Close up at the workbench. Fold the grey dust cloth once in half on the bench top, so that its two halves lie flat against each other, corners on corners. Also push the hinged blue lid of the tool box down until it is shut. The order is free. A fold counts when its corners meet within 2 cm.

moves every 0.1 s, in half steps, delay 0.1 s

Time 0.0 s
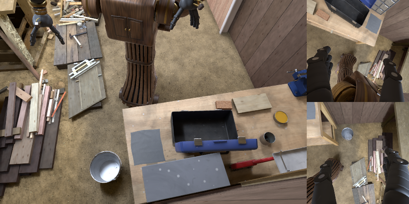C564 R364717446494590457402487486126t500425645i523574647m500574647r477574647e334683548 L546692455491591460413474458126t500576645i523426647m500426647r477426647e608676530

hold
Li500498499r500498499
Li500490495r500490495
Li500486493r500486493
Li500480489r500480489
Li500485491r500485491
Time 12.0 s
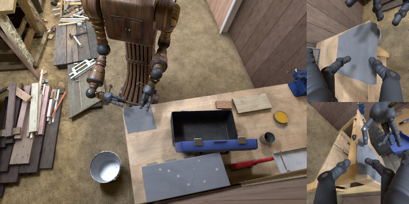C564 R459829412596523486512417446036t500472645i523602629m500525647r477602629e419797503 L493819404460565435488566574044t500536646i523397629m500475646r477397629e531795525

L541520561478496489500
L532536545482498490500
L518548524
L505548507
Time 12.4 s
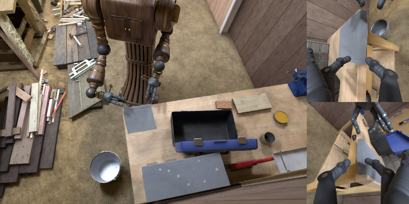C564 R459829413596523486512417446036t500472645i523602629m500525647r477602629e419797503 L501822417467557424492578562036t500528645i523397629m500475646r477397629e537785546

L500528500
L500508500
hold
L500500500
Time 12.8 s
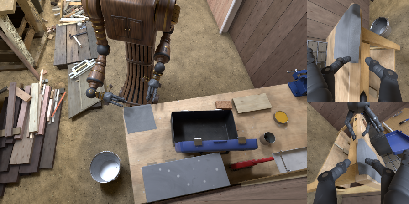C564 R459829412596523486512417446036t500472645i523602629m500525647r477602629e419797503 L503829419468555423493580560036t500528645i523397629m500475646r477397629e538785547

R500500498t500497500m500504500 L500502498498500500500t500503500m500496500
R502506488496500499500 L500508490490500500500
R505512476492498498500 L500514480484500501500t500503500
R508512463492498500500 L504514470480500500500
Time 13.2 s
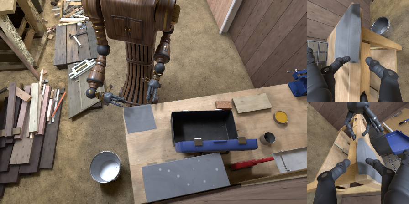C564 R459830411596523486512416447040t500470645i523602629m500528647r477602629e419797502 L503830418468552421493582557040t500529645i523397629m500472646r477397629e538785547

R510510453494500501500 L507512465480500500500
R509506455496500501500 L509506467488498500500
R508502463 L506500471
R505498476 L504498480
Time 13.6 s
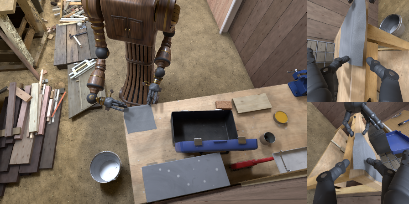C564 R461832403597522486512414451042t500469645i523602629m500529647r477602629e418794492 L504833411468542415493588547042t500531645i523397629m500471646r477397629e540788542

R500498488 L502498490
R499498494 L501498496
hold
R502498502 L500498502
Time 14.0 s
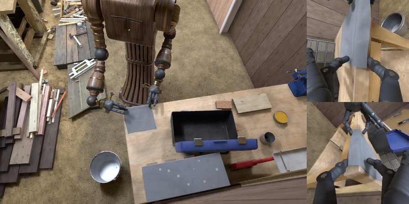C564 R461832398596522486512413451042t500469645i523602629m500529647r477602629e418792488 L504832407468542415493588546043t500531645i523397629m500471646r477397629e542789539

L502500500500500500500
hold
hold
R502496502t500504500m500496500 L500496502502500500500t500496500m500504500
